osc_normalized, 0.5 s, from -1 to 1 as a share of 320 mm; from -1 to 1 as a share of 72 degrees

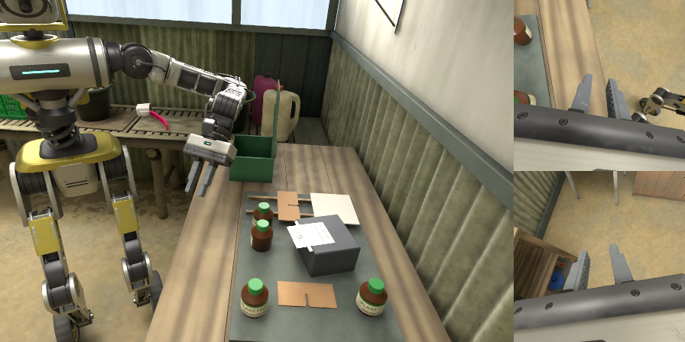R 468 -276 214, 67 -3 -74, -5 -100 0, 30. L 426 265 154, 42 -53 -74, -78 -62 0, 22. Base. Camera 1019 94 581, -75 41 -52, 45 89 5

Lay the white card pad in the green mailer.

[0.000, 0.000, 0.000, 0.000, 0.000, 0.000, 0.45, 0.001, -0.001, 0.001, 0.000, 0.000, 0.000, 0.60, 0.124, 0.000, 0.008]
